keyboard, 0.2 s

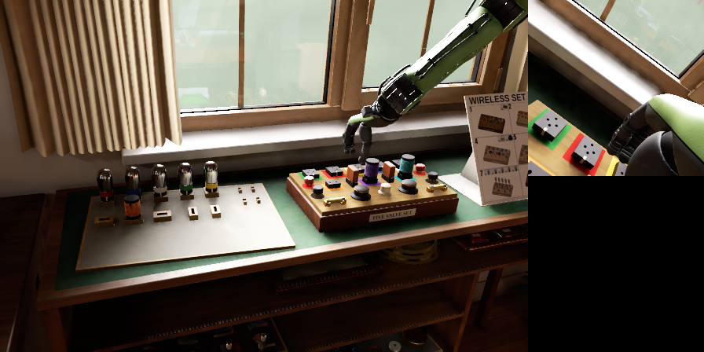R 250 432 1072, -5 100 7, -36 -8 93, 41, tips 15 19 124, 23 75 126, 6 75 126, -10 40 65. Base. Camera 569, 1 43 91, 100 -3 0

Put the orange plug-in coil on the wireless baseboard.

> a11 s1 e1 j1
